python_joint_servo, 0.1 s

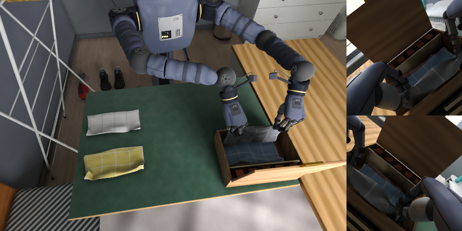R joints 93 0 -92 59 -121 66 -109, 690 91 129, 7 12 -99, 100 -3 6, 0, tips 16 39 126, 25 51 126, 8 54 127, -10 43 56, -22 42 51. L joints 75 37 -55 62 76 -65 -2, 723 253 132, 2 -15 -99, -93 37 -7, 0, tips 15 -42 123, 23 -56 125, 6 -55 124, -11 -43 56, -22 -42 51. Torso joints 578. Base. Camera 998 -274 799, -55 18 -82, 31 95 0
right.servo_j([1.626, -0.008, -1.613, 1.037, -2.114, 1.155, -1.898])
right.gripper.move(0.000)
right.move_thumb(0.016, 0.039, 0.126)
right.move_index(0.025, 0.051, 0.126)
right.move_middle(0.008, 0.054, 0.127)
right.move_ring(-0.010, 0.043, 0.056)
right.move_little(-0.022, 0.042, 0.051)
left.servo_j([1.302, 0.642, -0.952, 1.081, 1.320, -1.143, -0.043])
left.gripper.move(0.000)
left.move_thumb(0.015, -0.042, 0.123)
left.move_index(0.023, -0.056, 0.125)
left.move_middle(0.006, -0.055, 0.124)
left.move_ring(-0.011, -0.043, 0.056)
left.move_little(-0.022, -0.042, 0.051)
torso.move(0.578)
base.move(0.000, 0.000, 0.000)

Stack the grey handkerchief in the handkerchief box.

right.servo_j([1.615, -0.005, -1.622, 1.045, -2.126, 1.146, -1.884])
right.move_thumb(0.017, 0.065, 0.116)
right.move_index(0.021, 0.039, 0.121)
right.move_middle(0.005, 0.041, 0.121)
right.move_ring(-0.011, 0.042, 0.056)
left.servo_j([1.285, 0.642, -0.951, 1.083, 1.315, -1.128, -0.047])
left.move_thumb(0.017, -0.055, 0.117)
left.move_index(0.022, -0.049, 0.122)
left.move_middle(0.005, -0.049, 0.121)
left.move_little(-0.021, -0.041, 0.051)
